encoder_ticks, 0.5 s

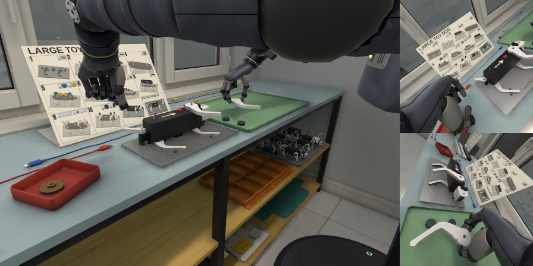R joints 76 75 -89 122 65 -47 25, 477 -258 795, 0 0 -100, 87 50 0, 35, tips 15 19 124, 24 69 125, 6 69 125, -10 42 56, -22 42 51. L joints 87 46 -85 72 106 -58 -17, 651 225 872, -11 -13 -99, -76 65 0, 12, tips 18 -28 107, 18 -66 108, 7 -43 74, -10 -40 66, -21 -39 60. Torso joints 563. Base. Camera 337 670 1024, 27 -89 -37, -96 -29 2
2913,2896,1040,3437,2792,1512,2332,35,15,19,124,24,69,125,6,69,125,-10,42,56,-22,42,51,3034,2567,1084,2864,3256,1383,1858,12,18,-28,107,18,-66,108,7,-43,74,-10,-40,66,-21,-39,60,563,0,0,2048

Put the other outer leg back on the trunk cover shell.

2986,2690,1062,3358,2801,1410,2415,20,16,41,119,23,58,123,6,59,122,-11,42,57,-21,41,51,3034,2567,1084,2864,3257,1383,1858,12,18,-28,107,17,-66,108,7,-43,75,-10,-40,66,-21,-39,59,563,0,0,2048
